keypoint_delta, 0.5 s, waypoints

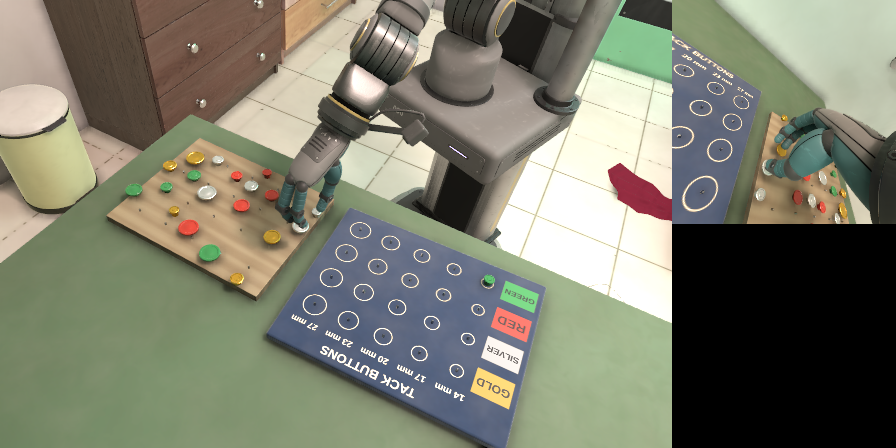R 2 486 442, -2 100 -2, -75 -3 -66, 24, tips 13 21 104, 20 57 105, 6 58 105. Base. Camera 553, 6 75 65, 100 -7 0

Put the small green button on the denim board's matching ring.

R297512574507500485487499523t501500499i500500500m500500500 B500500500
